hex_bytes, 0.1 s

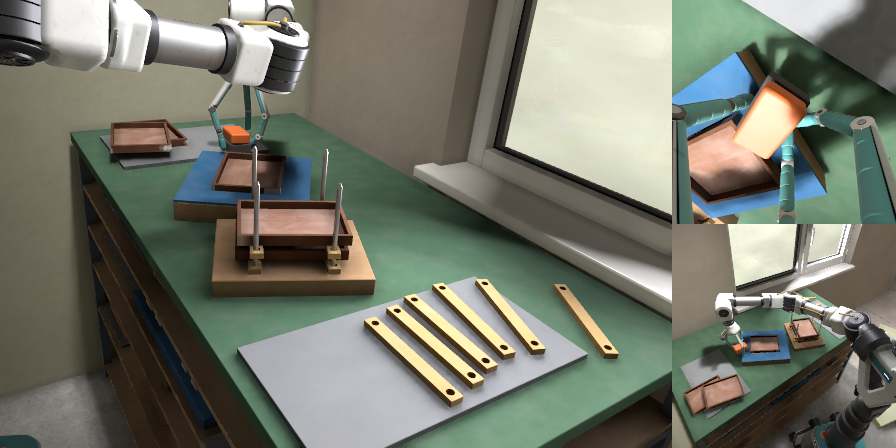R -179 432 1254, 1 99 -17, 86 8 51, 36, tips 0 -45 198, 5 12 194, -10 11 195. Base. Camera 1290, 4 44 90, 100 -8 0

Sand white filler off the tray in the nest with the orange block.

7AC7CF80F800800800E29800800800800800800800800800800800800
